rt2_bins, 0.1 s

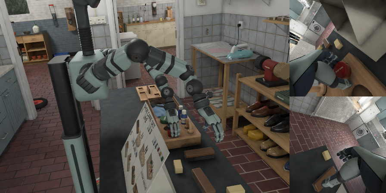R 563 -470 199, 0 0 -100, 40 -92 0, 76, tips 13 -5 105, 18 84 105, 3 84 105, -11 84 102. L 438 -232 83, 0 0 -100, -9 100 0, 60, tips 13 -3 105, 18 -75 105, 3 -75 105, -11 -76 103. Base. Camera 251 -1259 728, 6 92 -39, 99 -10 -8

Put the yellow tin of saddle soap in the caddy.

0 128 128 128 128 128 128 14 128 128 128 128 128 128 128 128 128 128 128 128 128 128 129 128 128 128 65 128 128 128 128 128 128 128 128 128 128 128 128 128 128 128
